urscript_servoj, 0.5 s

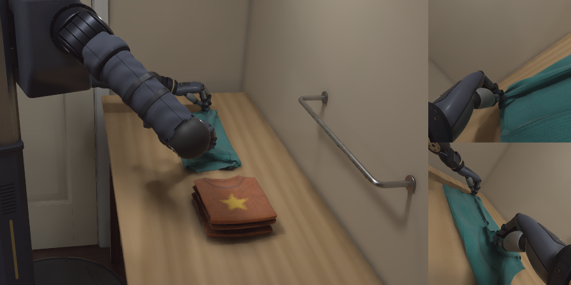R joints 40 54 -91 116 -37 -43 98, 464 -120 46, 45 22 -87, 78 37 50, 0, tips 15 43 125, 22 52 126, 4 50 127, -12 47 122, -28 49 109. L joints 17 23 -31 83 3 -15 27, 642 147 32, 55 -19 -81, -77 25 -58, 0, tips 13 -49 124, 22 -47 125, 3 -52 127, -13 -47 122, -28 -49 110. Torso joints 736. Camera -372 -1442 864, 49 74 -46, 85 -52 7
servoj([0.6897, 0.9376, -1.5950, 2.0233, -0.6434, -0.7508, 1.7110]) # right
rq_move(255) # right
set_thumb([0.015, 0.043, 0.125]) # right
set_index([0.022, 0.052, 0.126]) # right
set_middle([0.004, 0.050, 0.127]) # right
set_ring([-0.012, 0.047, 0.122]) # right
set_little([-0.028, 0.049, 0.109]) # right
servoj([0.2947, 0.4059, -0.5478, 1.4402, 0.0585, -0.2666, 0.4628]) # left
rq_move(255) # left
set_thumb([0.013, -0.049, 0.124]) # left
set_index([0.022, -0.047, 0.125]) # left
set_middle([0.003, -0.052, 0.127]) # left
set_ring([-0.013, -0.047, 0.122]) # left
set_little([-0.028, -0.049, 0.110]) # left
set_torso([0.736])

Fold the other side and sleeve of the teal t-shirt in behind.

servoj([0.6896, 0.9381, -1.5949, 2.0227, -0.6449, -0.7492, 1.7118]) # right
set_thumb([0.022, 0.089, 0.096]) # right
set_index([0.018, 0.026, 0.111]) # right
set_middle([0.005, 0.034, 0.117]) # right
set_ring([-0.013, 0.047, 0.122]) # right
servoj([0.4232, 0.4508, -0.6393, 1.4772, 0.1822, -0.4620, 0.4594]) # left
rq_move(254) # left
set_thumb([0.021, -0.091, 0.097]) # left
set_index([0.017, -0.023, 0.111]) # left
set_middle([0.006, -0.035, 0.118]) # left
